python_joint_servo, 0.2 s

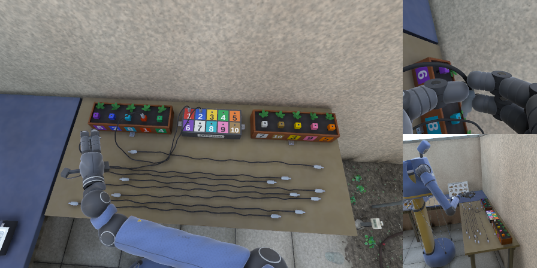R joints 28 25 -80 110 46 -39 49, 719 138 217, 89 40 -23, 38 -33 86, 0, tips 0 -13 158, 15 6 158, -15 13 161. Torso joints 926. Base. Camera 423 -278 927, 40 2 -91, 2 -100 -1
arm.servo_j([0.492, 0.433, -1.403, 1.924, 0.796, -0.675, 0.857])
arm.gripper.move(0.000)
arm.move_thumb(0.000, -0.013, 0.158)
arm.move_index(0.015, 0.006, 0.158)
arm.move_middle(-0.015, 0.013, 0.161)
torso.move(0.926)
base.move(0.000, 0.000, 0.000)

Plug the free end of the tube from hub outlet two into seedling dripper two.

arm.servo_j([0.426, 0.361, -1.343, 1.847, 0.898, -0.561, 1.052])
arm.move_thumb(0.000, 0.001, 0.149)
arm.move_index(0.015, -0.001, 0.153)
arm.move_middle(-0.015, -0.001, 0.153)
base.move(0.000, 0.000, 0.001)
